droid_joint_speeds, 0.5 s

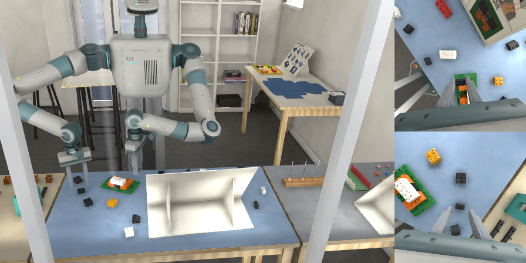R joints 73 57 -105 121 -115 70 -130, 455 -300 49, -1 0 -100, 34 -94 0, 52. L joints 51 11 -74 111 56 -109 157, 442 -38 95, -1 0 -100, 92 -39 -1, 31. Torso joints 809. Base. Camera 1714 17 934, -88 15 -45, 15 99 3

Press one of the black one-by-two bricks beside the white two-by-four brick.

[0.00, 0.00, 0.00, 0.00, 0.00, 0.00, 0.01, 0.59, -0.01, -0.13, -0.11, -0.29, -0.09, 0.17, -0.15, 1.00, 0.000, 0.000, 0.000, 0.000]
